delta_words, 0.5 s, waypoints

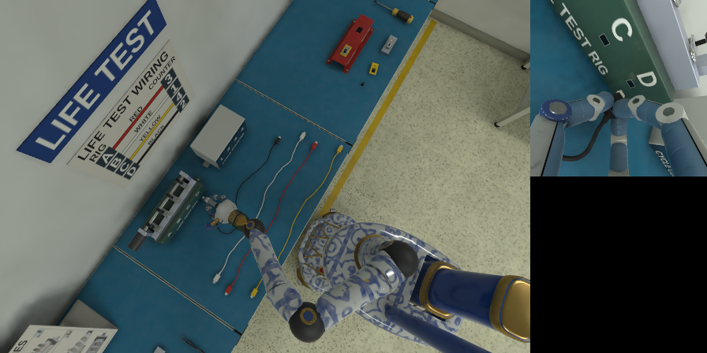R -219 1094 166, -73 50 46, 25 -43 87, 5, tips 0 -14 146, 2 1 140, -13 8 146. Base. Camera 1139, 0 97 23, 100 0 0

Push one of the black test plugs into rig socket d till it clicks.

R left 1 near 1 tipaway 0 close 5t499515492i498499499m515481487 B500500500
